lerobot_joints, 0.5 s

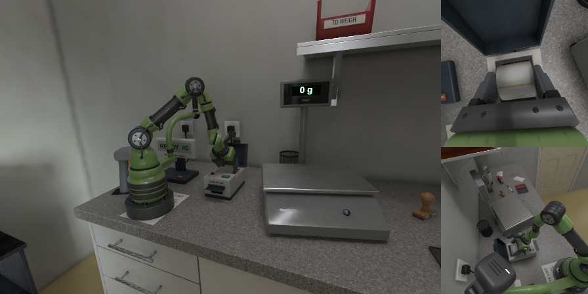R joints -37 46 123 104 38 7, 213 268 105, 1 62 -79, 100 -1 0, 65. Camera 572 -556 419, -42 87 -25, 91 42 -5
{"j1.pos": -36.8, "j2.pos": 45.9, "j3.pos": 123.2, "j4.pos": 104.3, "j5.pos": 37.6, "j6.pos": 6.8, "grip.pos": 70}

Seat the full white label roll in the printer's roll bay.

{"j1.pos": -36.8, "j2.pos": 47.9, "j3.pos": 122.8, "j4.pos": 106.4, "j5.pos": 38.4, "j6.pos": 3.9, "grip.pos": 65}
